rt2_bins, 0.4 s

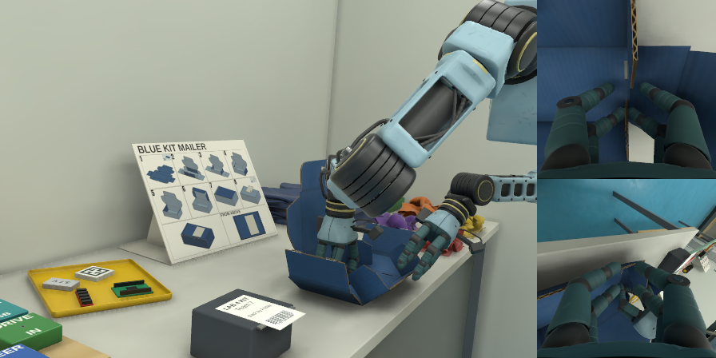R 242 67 77, 24 68 -70, -37 73 58, 16, tips 19 -15 131, 19 18 132, -19 17 131, -19 -17 132. L 361 157 38, 0 0 -100, -11 99 0, 32, tips 19 24 131, 19 -24 131, -19 -7 126, -19 7 126. Base. Camera -199 1068 392, 63 -76 -15, -76 -64 6

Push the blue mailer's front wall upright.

0 104 157 103 141 96 132 255 128 135 125 128 120 123 128 120 123 128 138 123 128 128 128 128 128 128 182 128 128 128 128 128 128 128 128 128 128 128 128 128 128 128
